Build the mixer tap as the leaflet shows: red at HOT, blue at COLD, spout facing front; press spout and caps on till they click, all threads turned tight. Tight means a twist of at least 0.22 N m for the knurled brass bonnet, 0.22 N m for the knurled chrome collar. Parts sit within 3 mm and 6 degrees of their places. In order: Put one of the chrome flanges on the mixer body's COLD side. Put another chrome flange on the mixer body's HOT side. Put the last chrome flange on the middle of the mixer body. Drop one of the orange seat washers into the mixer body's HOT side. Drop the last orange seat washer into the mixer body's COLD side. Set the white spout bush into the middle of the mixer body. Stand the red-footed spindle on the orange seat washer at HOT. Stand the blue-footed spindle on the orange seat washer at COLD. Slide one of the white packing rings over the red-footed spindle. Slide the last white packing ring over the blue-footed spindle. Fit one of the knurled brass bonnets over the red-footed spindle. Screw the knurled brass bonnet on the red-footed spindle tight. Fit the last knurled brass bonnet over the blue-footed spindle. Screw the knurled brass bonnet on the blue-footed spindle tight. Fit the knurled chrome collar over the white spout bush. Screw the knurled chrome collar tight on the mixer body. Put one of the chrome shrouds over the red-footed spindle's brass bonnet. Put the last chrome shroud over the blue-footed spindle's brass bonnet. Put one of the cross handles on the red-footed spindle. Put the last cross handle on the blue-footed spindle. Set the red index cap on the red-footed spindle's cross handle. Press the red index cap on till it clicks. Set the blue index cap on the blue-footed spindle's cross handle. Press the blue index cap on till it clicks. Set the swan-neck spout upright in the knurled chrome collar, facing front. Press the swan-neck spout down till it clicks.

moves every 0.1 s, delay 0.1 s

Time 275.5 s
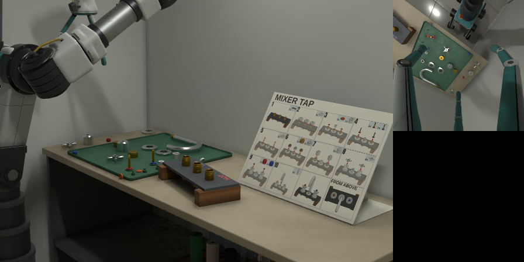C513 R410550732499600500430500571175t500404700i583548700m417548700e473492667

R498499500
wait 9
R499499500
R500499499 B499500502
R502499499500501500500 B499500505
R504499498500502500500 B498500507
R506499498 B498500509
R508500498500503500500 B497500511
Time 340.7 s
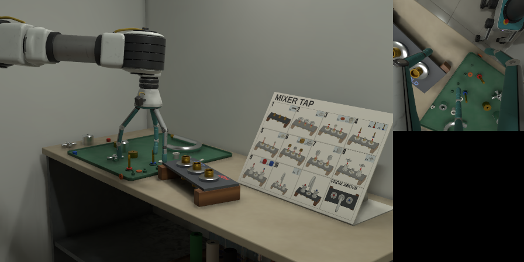C513 R460618684495599487431506572144t500422700i569539700m433539700e468530604

R479508509495503501500t500511500i491495500m510494500
Rt500511500i491495500m510494500
R497500500t500511500i491495500m510494500
Rt500511500i491495500m510494500
Rt500511500i490495500m510494500
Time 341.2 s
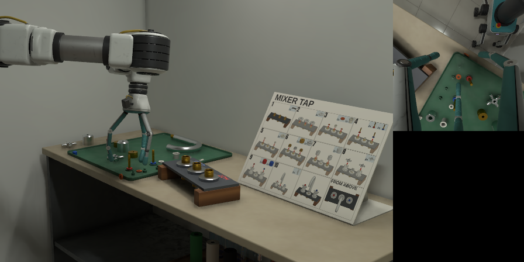C513 R451622689493597478434512574108t500441700i554531700m449529700e469532615

Rt500505500i490494500m504498500
Rt500505500i496498500m504498500
Rt500504500i496497500
Rt500506499i493496499m508495499
Rt500518497i477487496m523487496
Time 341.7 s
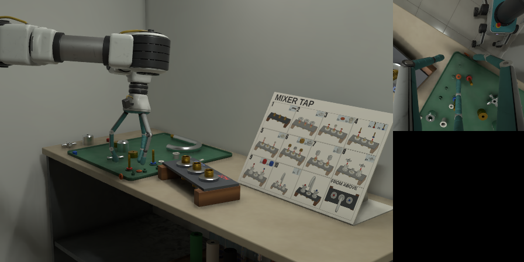C513 R452622689493597478434511574085t500451700i543525700m458524700e469532616

R499502499t500499500i500500499m499500500
R499510499t500494501i507504501
R499515499
R498515500
R498512500m499501500
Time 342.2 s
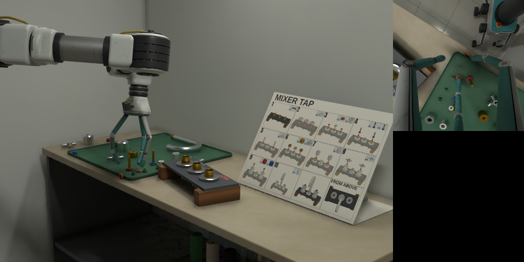C513 R452624689493597478434511574076t500455699i538522699m461522699e469533616

R498510500
R499508502
R501504507
R502501511
R502500513
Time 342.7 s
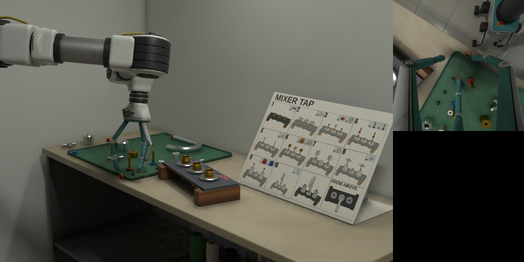C513 R452629690493597478434512574078t500454700i540523699m462522699e469534618

R502496511m497502501
R500490507m496503501
R499487503m496503501
R499489500m499501500
Rm501499500
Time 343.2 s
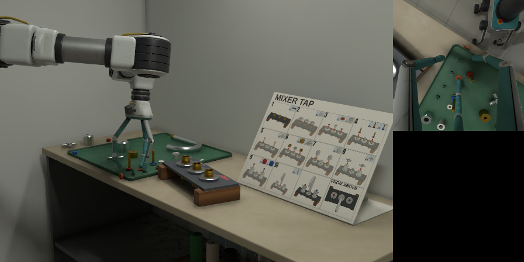C513 R453628694493597478434511574080t500454700i540523699m459524700e469534621

Rm501499500
hold
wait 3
R498499501
hold
hold
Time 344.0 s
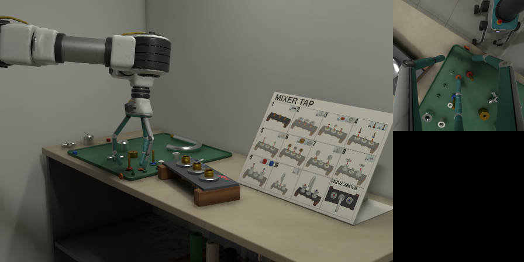C513 R453626694493597478434511574080t500454700i540523699m459523700e469534621

hold
R499498499
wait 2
R501500504504491500500t500506495i495497495m505497497
R502501509508480501500t500511480i490494480m510494482
R503502513512468502500t500512473i489494473m510494475
R503502514514460501500t500511476i491495476m509495474
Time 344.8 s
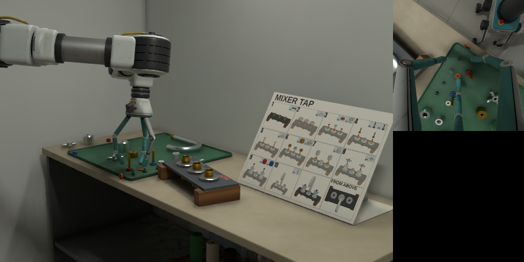C513 R453627695494598481428509569064t500461691i533519692m466519693e469534620

R504503515514459500500t500511488i492495487m508495485
R504505514513462499500t500510496i492495496m509495494
R503510511509472498500t500505497i495497497m505497497
R501513508506482499500t500512493i486492492m514492492
R500511504t500502499i498499499m502499499e500500501
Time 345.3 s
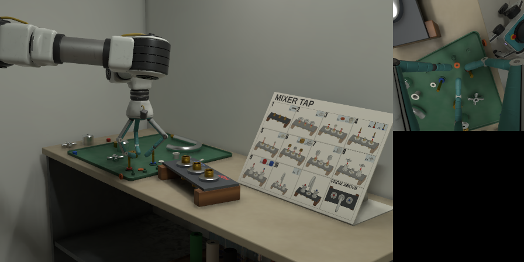C513 R456629702499600498403500523031t500478667i519511667m481511667e469534616

Rt500507498i492495497m508495497
Rt500495504i506504504m495503504
Ri505503503m496503503
R499499499500500499500
hold
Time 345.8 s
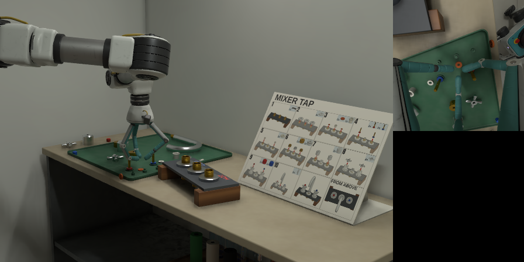C513 R456632704500600500401500516024t500481667i516509666m485509666e469534616

hold
hold
R498509498
R498519497
R499525497
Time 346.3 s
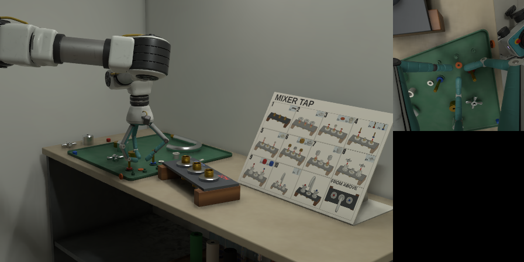C513 R456634704500600500401500516028t500480667i518510667m483510667e469535616

R499522499
R499513499
hold
hold
hold
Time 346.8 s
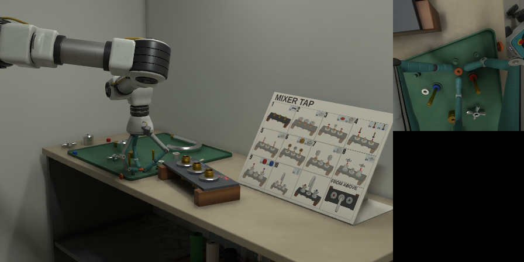C513 R456641703500600500401500516028t500480667i518510667m483510667e469537618

hold
Rt500502500i498499500m502498500
Rt500504500i496498500m504497500
Ri496498500
R499499500t500504500i496498500m504498500
Rt500504501i496497500m504498500
Rt500504501i496497500m504498500
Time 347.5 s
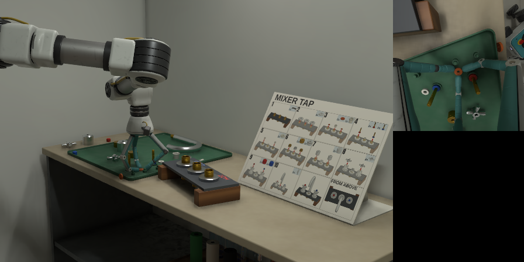C513 R456641703500600500401500516018t500484667i513508667m487507667e469537618

Rt500499501i500499500m501500500
Rt500502498i497498498m503498498
Rt500503497i496498497m505497497
R499494499t500504498i495498498
R499486499
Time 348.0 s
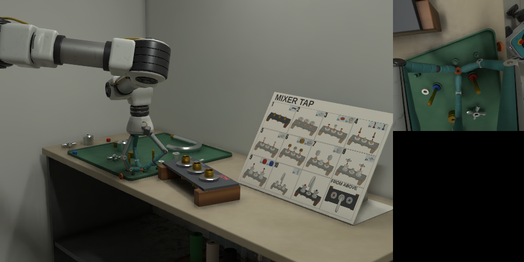C513 R456641703500600500401500516012t500487666i511506666m489506667e469537618

R502477497t500503499i495497498m505497498
R506469493t500504498i495496497m505497497
R516466482500499500500t500505497i494496496m506497497
R527466470t500506497i493496496m507496496
R537467461500499500500
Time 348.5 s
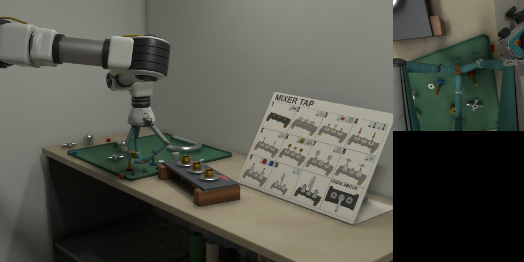C513 R458632701500600500401500516012t500487666i511506667m490506667e469534613

R540469456500498500500t500507496i492495495m508495495
R542472454
R543476454500497500500
R545482453500497500500
R546487452499497500500
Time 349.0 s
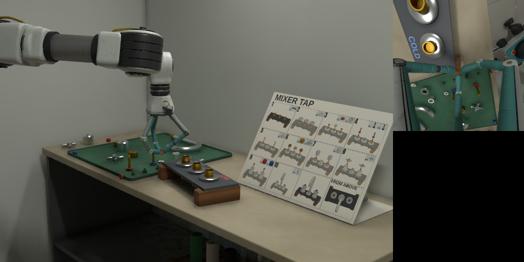C513 R475620684500600501401500513012t500487666i511506667m490506667e465529594

R546491451499497500500
R546493451499497500500e488498470
R546494450e488500474
R545495452500498499500
R539497457
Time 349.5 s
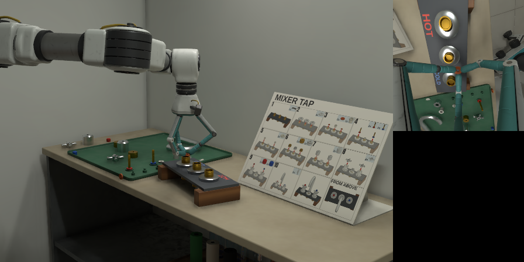C513 R493617666500600500400500509012t500487666i511506667m490506667e460526580

R532497466500499499500
R519498479
R509498489
hold
R499498499
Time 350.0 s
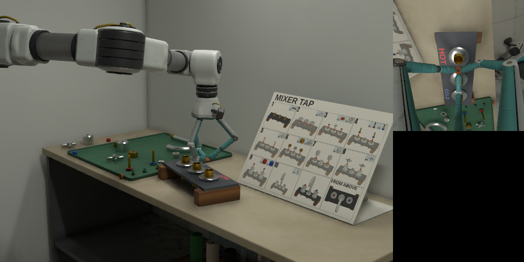C513 R508616650500600500400500508012t500487666i511506667m490506667e457525574

Rt500508496i492494496m507494496
hold
R499502496
R502509489
R503513486
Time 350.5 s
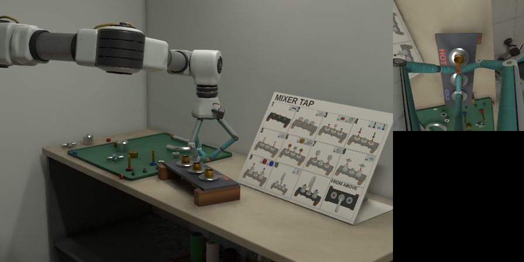C513 R508616650500600500400500508012t500487666i511506667m490506667e457525574

R502513489
R500510495
R499508498
R498506500
hold
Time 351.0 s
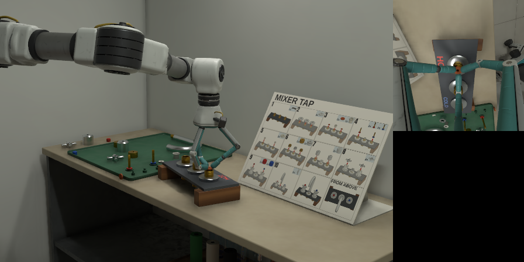C513 R509621647500600500400500508012t500487666i511506667m490506667e456525573

hold
hold
Rt500506496i494495496m505495497
Rt500502499i498498499m502498499
Rt500499500i501500500m499500500
R499499499t500499500i501501500m499501500
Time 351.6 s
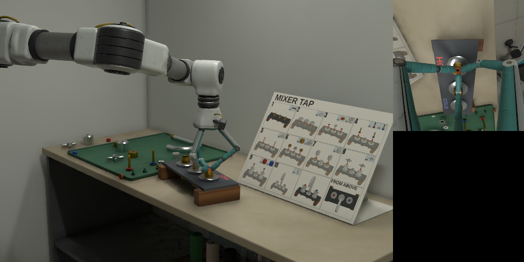C513 R509622647500600500400500508012t500487666i511506667m490506667e456525574

Rt500498500i502502500m498502500
Rt500497500i503502500m497502500
Rt500495500i503502500m497502500
Rt500495501
Rt500497501i502501500m498501500
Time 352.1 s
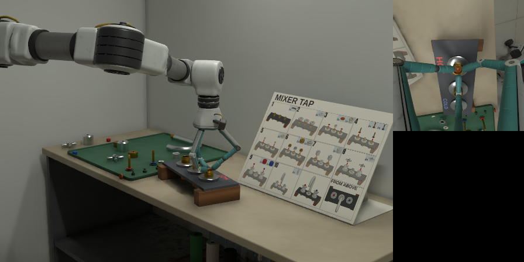C513 R509622647500600500400500508019t500484666i514508667m487508667e456525574

Rt500500501m498501500
R498497500
R499493500
R499488500
R499488500
Ri500500501
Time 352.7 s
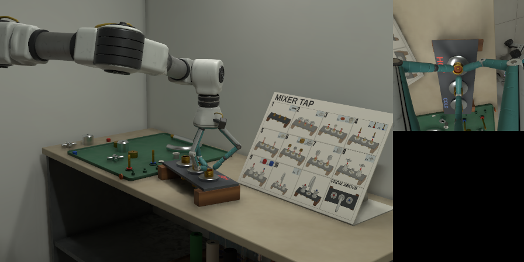C513 R509622647500600500400500508023t500482667i516509667m485509667e456525573

hold
hold
hold
R497486500t500494501i505503500m495503501
R494474501500499500500t500488501i510506500m490505501e499503498
R485469506t500484514i514508513m486508514
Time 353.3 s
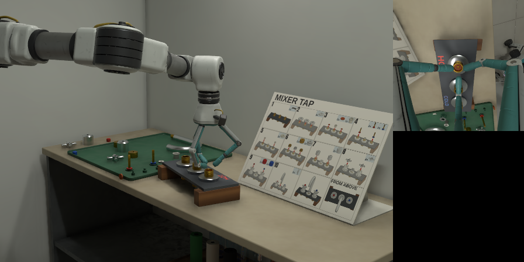C513 R509619647500600500400500508026t500480667i517510668m483510667e456525573

R473473512499498499500t500484528i515509528m485508528
R459484519498496498500t500488526i510506526m490506526
R449492525496494497500i508504516m492505516
R442499527495493497500t500495505i504502506
R440503529494492496500
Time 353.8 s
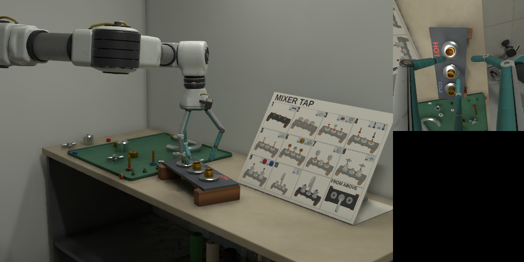C513 R498610652503600498400503504073t500457698i538522698m463522698e455525571

R440508528493491496500
R441512528493491496500
R441516528493491496500
R442517528494491496500
R442518528494492497500
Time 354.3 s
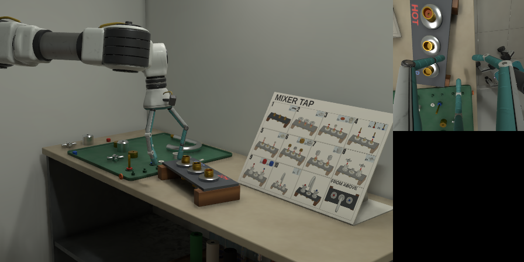C513 R474614663510599489401509491080t500454699i540523700m460523700e460525581

R443517526495493498500
R450515523496495498500
R460511518
R475506510
R487502504500499500500
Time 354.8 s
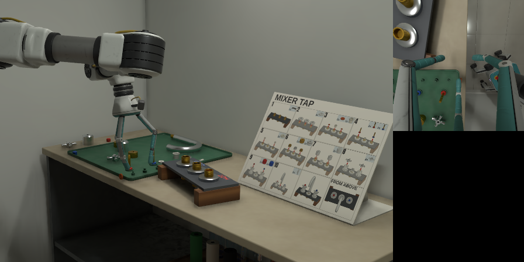C513 R454620673515597483402512481080t500454699i540523700m460523700e467531600

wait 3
R499499500
hold
R499499500
hold
hold
Re498503497
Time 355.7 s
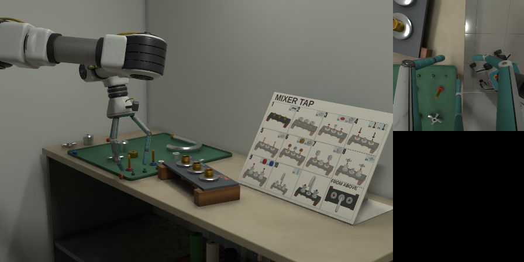C513 R450622675515597483403512480080t500454699i540523700m460523700e467532602

hold
hold
Re498502497
hold
Re498504497
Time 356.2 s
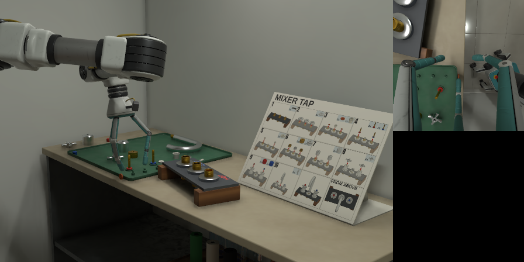C513 R450622675515597483403512480080t500454699i540523700m460523700e467533602

Re498506495
Re498509494
hold
Re498508496
Re498509496
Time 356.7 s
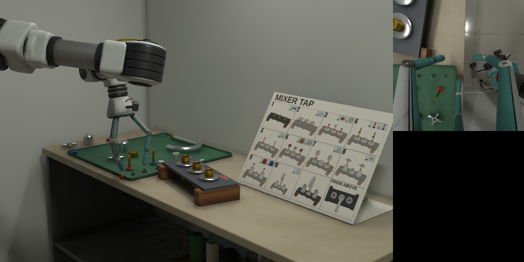C513 R450622675515597483403512480080t500454699i540523700m460523700e467537601

Re498510495
Re497512496
Re497511496
Re496515496
R498499500500500500500e496517495
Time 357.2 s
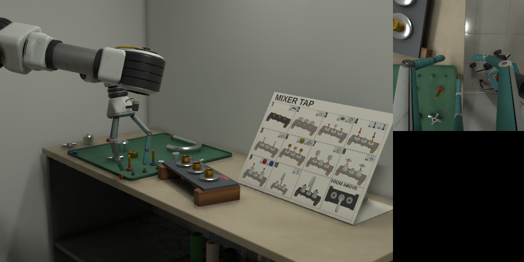C513 R450622675515597483403512480080t500454699i540523700m460523700e466542600

Re495521494
Re493527495
Re490534496
Rm500499500e487540496
R498500501501498500500t500506494i495497494m505497494
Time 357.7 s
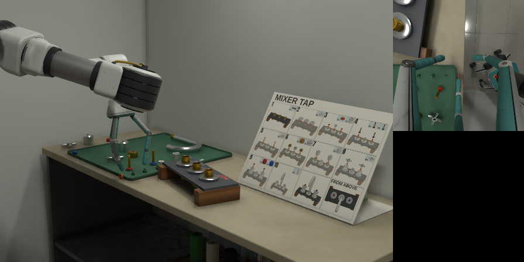C513 R450622675515598484403511480080t500454699i540523700m460523700e463553599

R497501502502494500500t500512479i490494479m510494479e497503494
R496501504504490500500t500512474i489494474m511494473e505476491
R495501506505488500500t500512477i491495476m509495476e508467489
R494502507506487500500t500511488i491495487m508495488
R493502507506487501500t500504498i499499499m502499499
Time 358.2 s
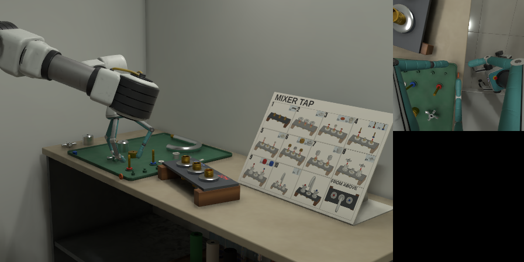C513 R449622677516598488405512472048t500469672i526515673m474515672e462554597

R494503507506487500500t500504498i496498498m505497498
R495502508506487500500t500503499i497498499m503498499
R494502508506488500500i496498497m504498498e498493490
R495501507505490500500t500505498i494497497m505497497e494509489
R496501506504492499500t500501500i499499500m501499500e482548487
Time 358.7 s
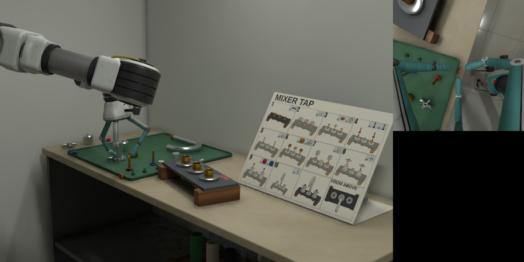C513 R448624680517599500412515456032t500478667i520511667m481511667e463547594

R496502505504493499500t500503499i496497499m504498499e464587489
R495502505504492499500t500499502i501501502m498501502e444616495
R494503505504491499500t500499501i501501501e433615504
R494504505504490498500e436592509
R494505505504490497500e446564508
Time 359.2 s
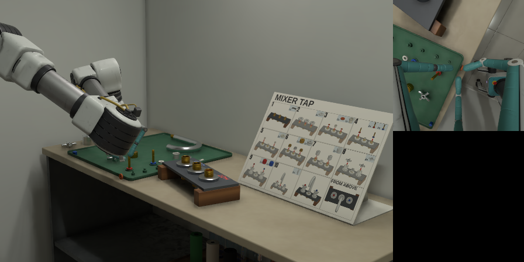C513 R447625683516598508418518446027t500480667i517510667m483510667e448580591

R495508504504491497500e464536500
R496510503503493498500e482513492
R497513502e497497486
R498515501501498499500e503490485
R499515500e505489486
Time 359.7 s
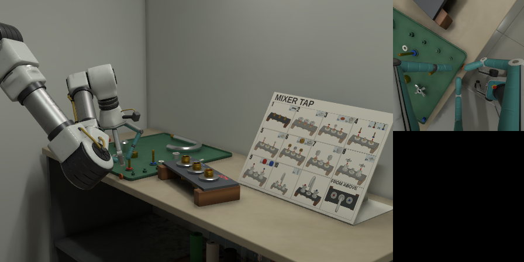C513 R445629685517597515425523438029t500479667i518510667m482510668e434596592

R499515499e505489487
R499511499e505491490
Re503494493
R498502500
hold
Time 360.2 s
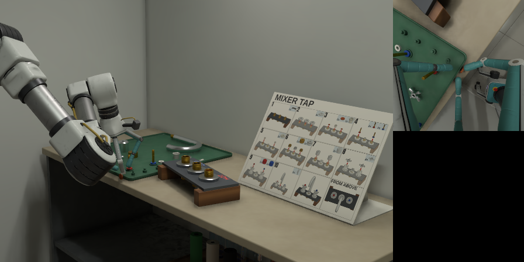C513 R445635685518597515426524437029t500479667i518510667m482510668e436592588

hold
hold
R499503500
R500507500
R500509500
R500509500
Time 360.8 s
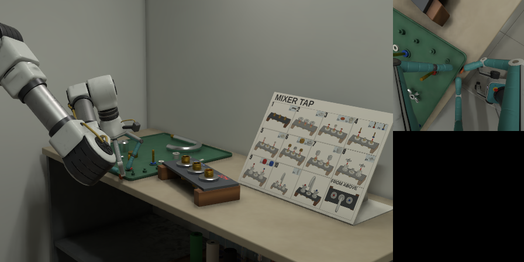C513 R445636686518597515426524437029t500479667i518510667m482510668e436592587

R499508500
R498507499
R498504499
hold
R499500500
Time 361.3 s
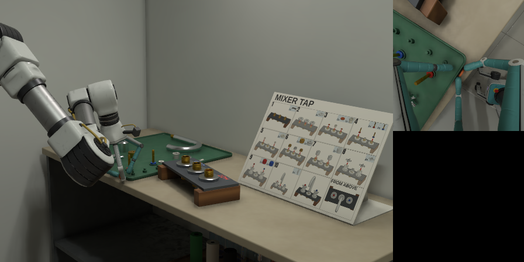C513 R445640685518597515426524438029t500479667i518510667m482510668e435592586

hold
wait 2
Rt500505500i496498500m504498500
Rt500503499i497498499m503498499
Rt500501500i499499500m502499500
Rt500501500i499499500m501500500
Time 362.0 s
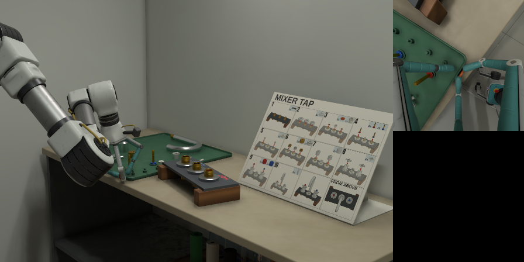C513 R446640686518597515426524438022t500483667i515509667m485509667e435592586

Rt500504499i496498499m504498499
R499497500t500505498i495497498m505497498
R499496500t500504498
R499494500t500498502i500500501m500500501
Rt500497502
